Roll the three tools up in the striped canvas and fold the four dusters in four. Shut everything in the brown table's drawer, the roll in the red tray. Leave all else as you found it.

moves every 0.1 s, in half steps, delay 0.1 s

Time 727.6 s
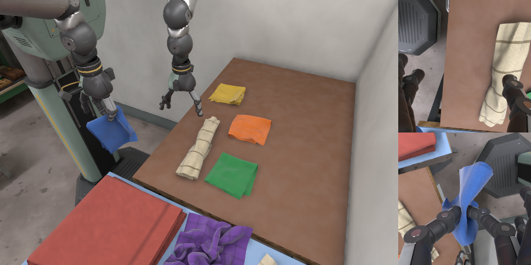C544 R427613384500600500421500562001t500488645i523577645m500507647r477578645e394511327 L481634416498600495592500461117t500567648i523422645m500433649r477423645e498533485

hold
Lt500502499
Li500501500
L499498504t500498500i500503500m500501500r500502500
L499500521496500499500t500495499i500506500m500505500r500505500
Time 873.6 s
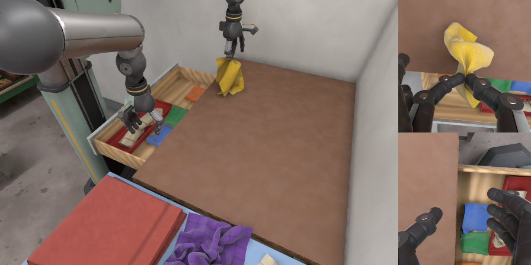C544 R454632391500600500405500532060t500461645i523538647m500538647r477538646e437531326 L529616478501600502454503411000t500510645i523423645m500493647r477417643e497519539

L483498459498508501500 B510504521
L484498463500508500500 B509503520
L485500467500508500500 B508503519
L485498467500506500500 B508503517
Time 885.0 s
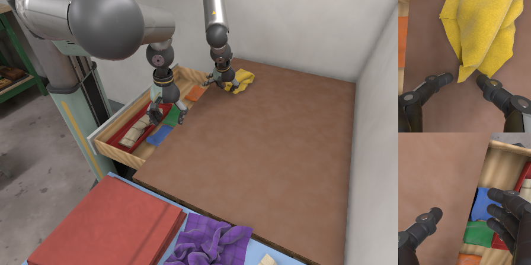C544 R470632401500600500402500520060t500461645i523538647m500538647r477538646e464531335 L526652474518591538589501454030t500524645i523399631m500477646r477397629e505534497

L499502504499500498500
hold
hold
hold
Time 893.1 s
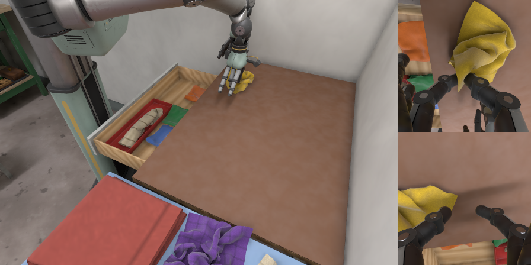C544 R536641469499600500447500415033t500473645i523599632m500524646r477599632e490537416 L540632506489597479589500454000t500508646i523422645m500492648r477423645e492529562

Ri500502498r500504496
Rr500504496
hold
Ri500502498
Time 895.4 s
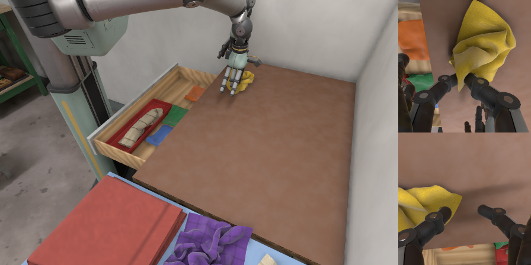C544 R536641470500600500448500414034t500473645i523596635m500525646r477600632e490538418 L539632505489597478589500454000t500508646i523422645m500492648r477423645e492529562

Rr500504497
hold
hold
Rr500501499
hold
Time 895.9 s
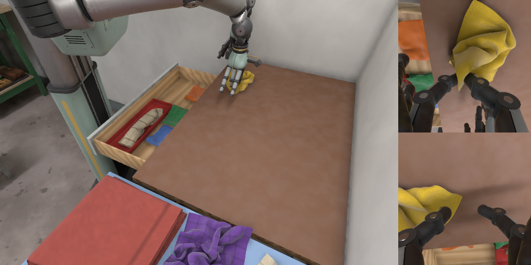C544 R536641470500600500448500414034t500473645i523596635m500525646r477602629e490538418 L539632505489597478589500454000t500508646i523422645m500492648r477423645e492529562

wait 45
R498502499500498500500
R496508499500496500500
R496514501500492500500
R497516503500490500500e497524513
R497516505500490500500e497528513
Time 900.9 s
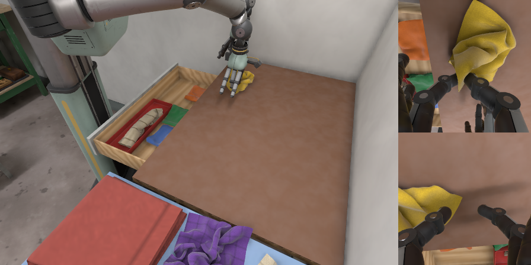C544 R536643470500600500451500413034t500473645i523596635m500525646r477602629e490539419 L539632505489597478589500454000t500508646i523422645m500492648r477423645e492529562

R497516503500490500500e497526513 Le504498493
R497516503499488498500e497524513
R499516502499488498500e495522514
R496518501500490500500e497526513
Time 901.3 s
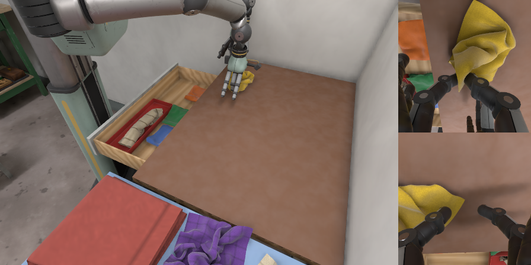C544 R536647471500600500459500409034t500473645i523596635m500525646r477602629e490544421 L540631505489597478589500454000t500508646i523422645m500492648r477423645e492528562

R497514503500490500500e495524514
R497512503500492500500
R496510501500494500500
R498504499
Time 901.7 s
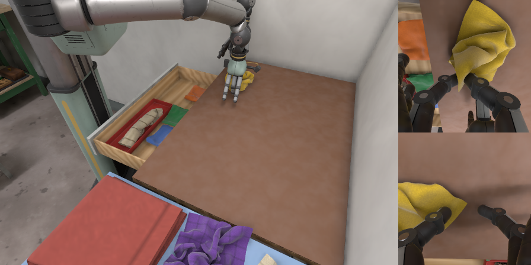C544 R536651472500600500465500406034t500473645i523596635m500525646r477602629e489548423 L540632505489597478589500454000t500508646i523422645m500492648r477423645e492529562

hold
hold
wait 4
R497500497
R497502497
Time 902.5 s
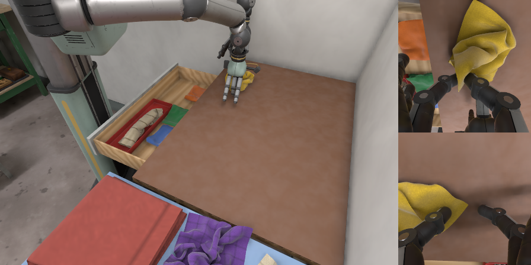C544 R536652472500600500467500406034t500473645i523596635m500525646r477602629e489548424 L539632505489597478589500454000t500508646i523422645m500492648r477423645e492529562

R497504497
R496504499
R496504499
hold
hold
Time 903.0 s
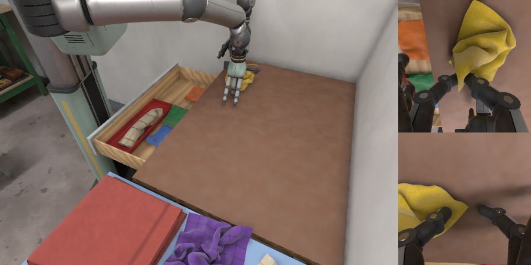C544 R536653472500600500466500406034t500474645i523596635m500525646r477602629e489549424 L539632505489597478589500454000t500508646i523422645m500492648r477423645e492529562

R495504497
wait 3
R496504499t500502500i500507494m500497500
R496504501t500504500m500496500
R497504503
R499504502t500504501m500496501
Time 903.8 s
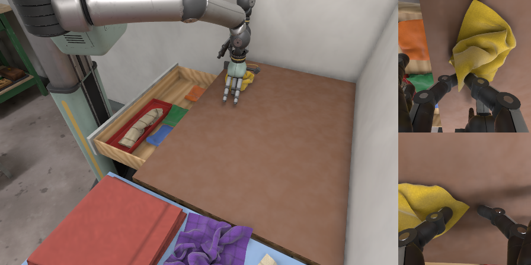C544 R537653473500600500466500406030t500475644i523598633m500523646r477602629e489549424 L539632505489597478589500454000t500508646i523422645m500492648r477423645e492529562

R499504502t500503501m500496501
R497504503t500503501m500496500
R497504503t500504501m500494500
R499504504t500504501m500494500
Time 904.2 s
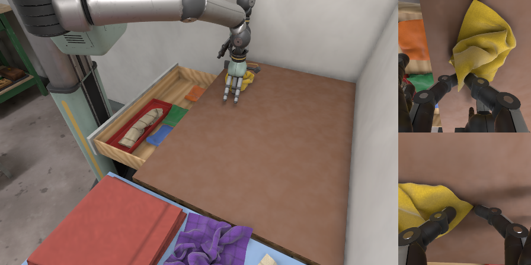C544 R537653474500600500466500406022t500480644i523601631m500520647r477602629e488550426 L539632505489597478589500454000t500508646i523422645m500492648r477423645e492529562

R497504505t500504501m500495500
R497504503t500504501m500494500
R497502505500500500500t500504501m500494500
R497504503t500504501m500494500
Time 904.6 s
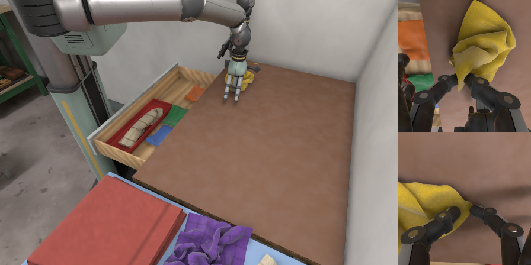C544 R538653476500600500467500406010t500486644i523601631m500514647r477602629e487550428 L539632505489597478589500454000t500508646i523422645m500492648r477423645e492529562

Rt500504501m500494500
R493504498t500504500m500494499
Rt500504500m500494499
Rt500505500m500494499
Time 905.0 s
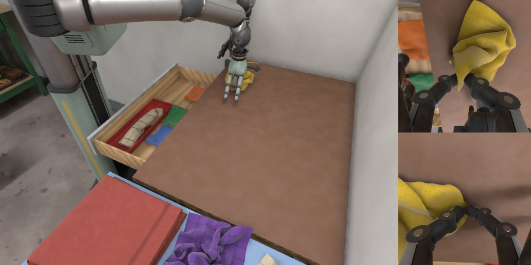C544 R538653476500600500467500406000t500491645i523601631m500507647r477602629e487551429 L539632505489597478589500454000t500508646i523422645m500492648r477423645e492529562

Rm500494500
Rt500504500
Rt500502500m500497499
Rt500508497i500501499m500488494r500498502
Rt500513494i500497502m500479489r500494505
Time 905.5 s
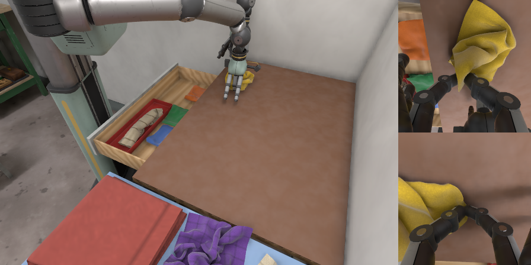C544 R538653476500600500467500406000t500493646i523601631m500505648r477602629e487550429 L539632505489597478589500454000t500508646i523422645m500492648r477423645e492529562

Rt500517491i500494505m500474485e493548506
Ri500493506r500494505e489558507
Ri500495504r500494505
Ri500496503r500494505
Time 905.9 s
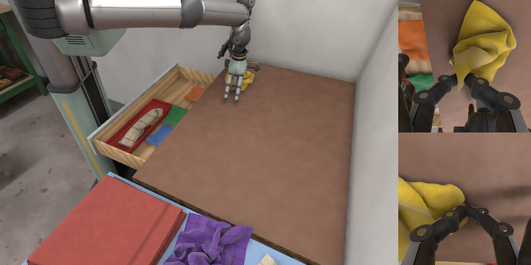C544 R538653477500600500467501406000t500494645i523594636m500505648r477597634e486556429 L539632505489597478589500454000t500508646i523422645m500492648r477423645e492529562

Ri500497502r500493505
Ri500497502
hold
Ri500498501r500498501
